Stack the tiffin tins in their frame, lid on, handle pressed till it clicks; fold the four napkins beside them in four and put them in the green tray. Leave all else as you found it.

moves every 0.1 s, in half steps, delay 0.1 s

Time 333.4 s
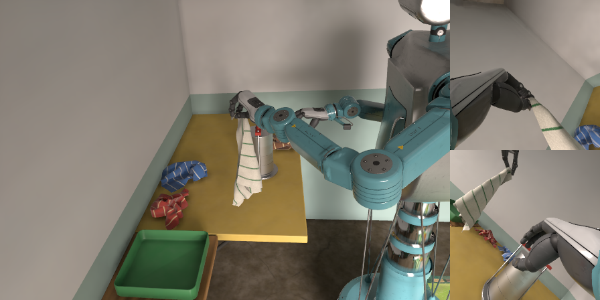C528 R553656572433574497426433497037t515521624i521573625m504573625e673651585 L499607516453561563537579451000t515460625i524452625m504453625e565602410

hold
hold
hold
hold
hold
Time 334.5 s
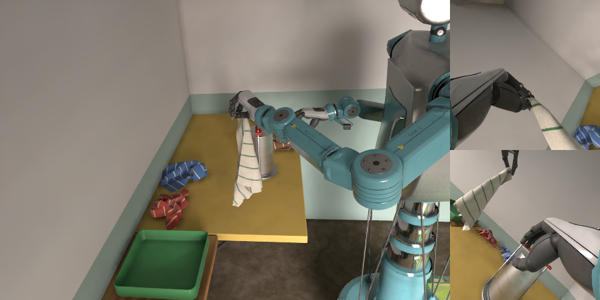C528 R553656572433574497426433497037t515521624i521573625m504573625e673651585 L499607516453561563537579451000t515460625i524452625m504453625e565602410

hold
hold
hold
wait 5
R500500500496506500500 L500500500499500498500
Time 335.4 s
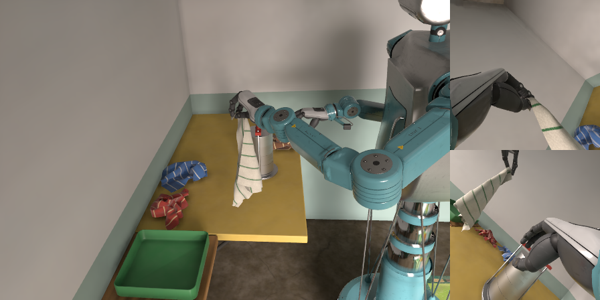C528 R553656572433574497426433497037t515521624i521573625m504573625e673651585 L499607516453561563537579451000t515460625i524452625m504453625e565602410

R500500500488510500500
R500500500484514500500
R500500500482518501500 L502500499499502498500
R500500500482520501500 L502500499
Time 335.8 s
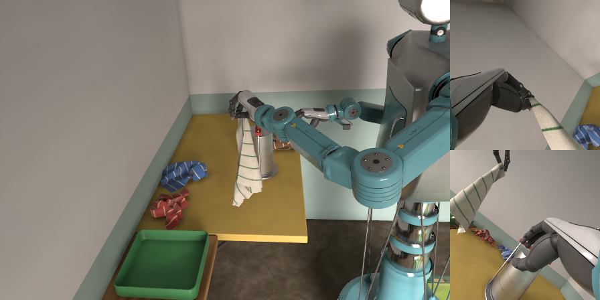C528 R553656572433574496426433509037t515521624i521573625m504573625e673652578 L499607516453562563537579451000t515460625i524452625m504453625e565602410

R499500498480520502500 L501500497
R499500498479520501500e497500432 L502502499499502498500
R501502497481518500500e498498450 L502500499499504498500
R502500499488512500500e501500495
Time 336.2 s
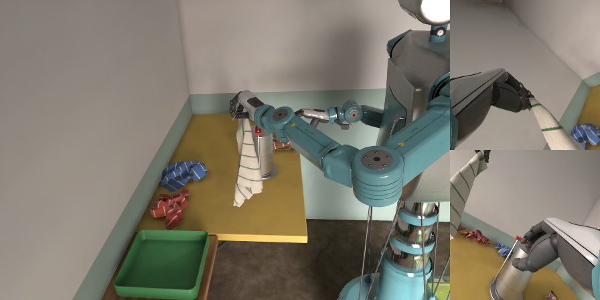C528 R553656572431573495430435529037t515521624i521573625m504573625e673653563 L500607515455563564537578450000t515460625i524452625m504453625e565600409

R500500500e505502539
Re502502562
Re500498567
Re496496572
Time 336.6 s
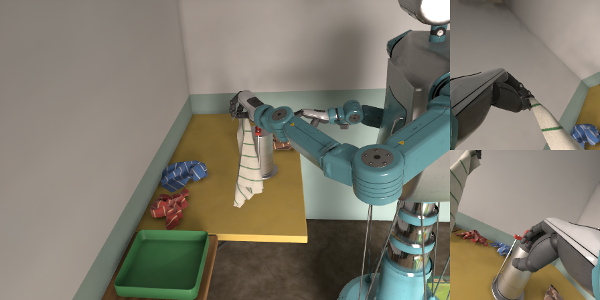C528 R553656572431572495431436534037t515521624i521573625m504573625e674653568 L500607515456563564537578449000t515460625i524452625m504453625e564599409

R500500500e494494576
Re488492579
Re484490572
R500500500491508501500e490498527 L502500499500502500500
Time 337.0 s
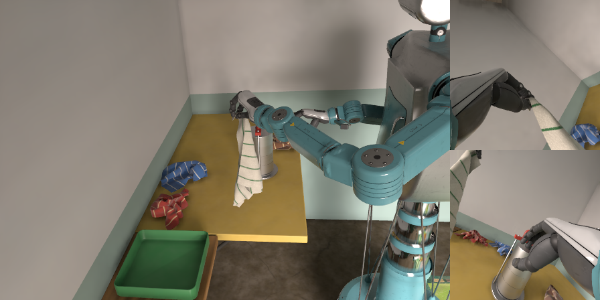C528 R553656572431572495431436534037t515521624i521573625m504573625e672652584 L500607515456563564537578449000t515460625i524452625m504453625e564599409

R501500497484516500500 L503500498499504498500
R500500496478518499500 L502500496499504498500
R500500496478518499500e497510460 L502500496499504498500
R499502498478518499500e493506476 L502502499499506498500
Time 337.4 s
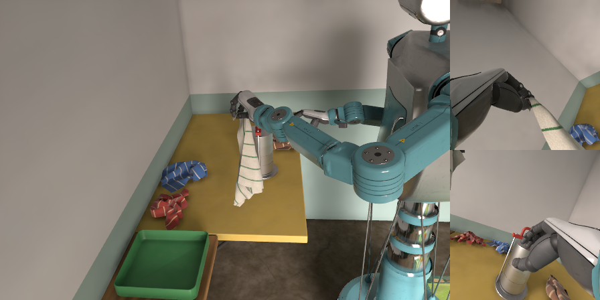C528 R553656572431572494435441549037t515521624i521573625m504573625e671653582 L500607515458563565536577448000t515460625i524452625m504453625e564597408

R498502497478516499500t500499500m500501500e491506485 L503502501499508498500
R500502496478516499500e488506488 L503502498499508498500
R499500494477516500500e488506491 L504500495497508499500
R499500494477516500500e485506495 L505500497497508499500
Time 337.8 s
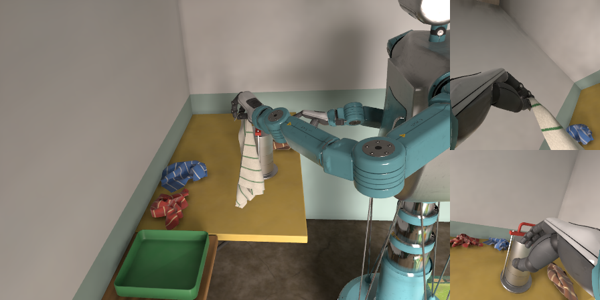C528 R553656571430571491442451565038t515520624i521573625m504574625e669654578 L501608515462564566534576445000t515460625i524452625m504453625e564594408

R499502494477516500500i500501500e484506496 L506502499497510499500
R499502494477516500500e483506499 L505502497497512499500
R498502492477514500500e481506500 L504500495497512499500
R497502490476512498500e480506502 L507502496498514497500
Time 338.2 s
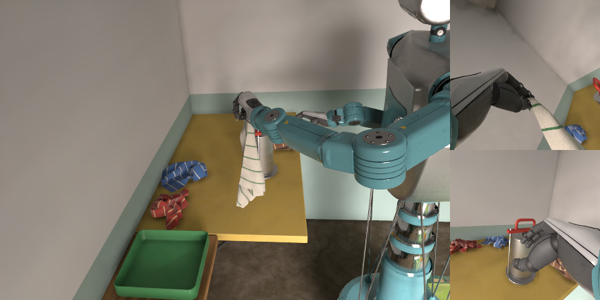C528 R552656569428568487451464579039t515520624i521574625m504574625e666655577 L503608514467566568530575441000t515460625i524452625m504453625e564589407

R497502490476512498500e480504505 L507502496496516498500
R498504489476510498500e481504507 L507502496496518500500
R497504488474510499500e482504508 L509504495496518500500
R496504486473508502500e483504510 L510504494495522499500e494466513
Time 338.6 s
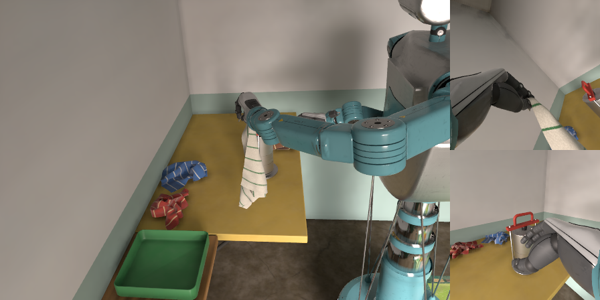C528 R552657567427566480457480588039t515520624i521574625m504574625e662656578 L505609513476568569523573436000t515460625i524452625m504453625e563583408

R495504484474506504500e486502511 L510502494495524499500e492464518
R496506481476504503500e491502501 L510502494495526499500
R493506481479504503500e497500490 L513504495493528500500
R493506481483500503500e498500497 L513506495493528500500
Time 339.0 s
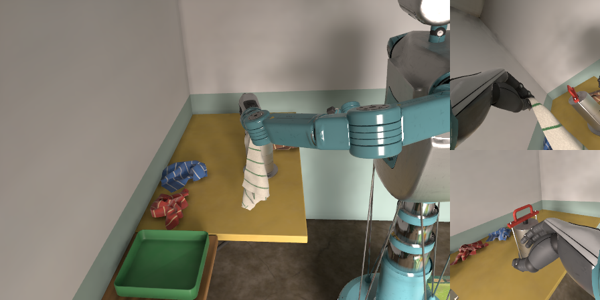C528 R550658563425560472462496592039t515520624i521574625m504574625e659657580 L507609512489571570511571430000t514460625i524452625m504453626e561576412

R493508481486496504500e496498509 L512506493493526500500
R489512481489490504500e497498518 L512504493493526500500
R486514480490486506500e497498523 L513502495491528501500
R486514480492482507500 L511504496491528501500
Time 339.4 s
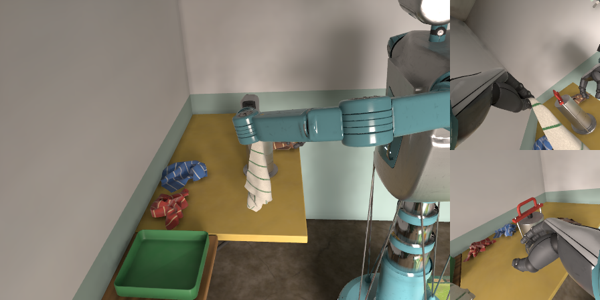C528 R548660558425554463458504591039t515520624i521574625m504574625e658657581 L511610510503574567496567426000t514460625i524453625m504453626e559574417

R484516481492478507500 L511504496492526502500
R482516481494476506500 L512504497492526502500
R482516481494476506500 L512504497492526502500
R482516481496474505500 L511504496491526501500
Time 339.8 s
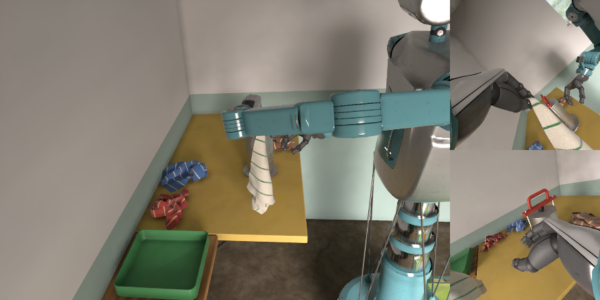C528 R545663553429548448444506583039t515520624i521574625m504574625e657656587 L514611509514578561480562424000t514460625i524453625m504453626e556573424

R482518481497474506500 L511504496491526501500
R480518482498472508500 L512504497492526502500
R480518482497472506500 L512504497492526502500
R480516482499474505500 L512504497492526502500
